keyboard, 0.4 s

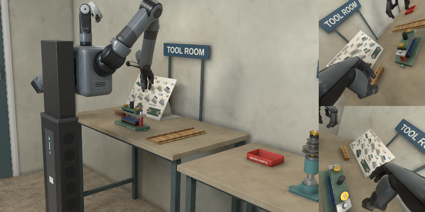R -78 345 2188, 0 100 1, 29 -1 96, 59, tips 17 9 124, 27 84 124, 6 85 125, -13 40 67. L -371 377 2446, 0 100 0, -98 0 -21, 18, tips 17 -29 124, 25 -64 125, 6 -64 125, -13 -40 67. Base. Camera 1393, 0 20 98, 100 -1 0

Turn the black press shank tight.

esc
